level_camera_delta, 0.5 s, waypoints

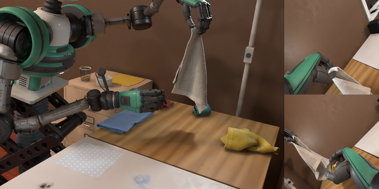R 76 328 978, 88 -6 47, 45 -17 -88, 31, tips 15 24 124, 21 70 125, 4 70 125, -12 71 121, -28 73 109. L 190 110 1001, 19 95 -24, -58 30 76, 0, tips 18 -43 122, 20 -59 125, 4 -56 124, -13 -53 122, -27 -54 109. Base. Camera 670, 2 33 94, 100 -7 0

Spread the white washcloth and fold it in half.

R509493502524512491494t501502501i500498500m500499500r500498500l500498500 L500500500500500500499t500486494i500512496m500504499r500500500l500500500 B500500500
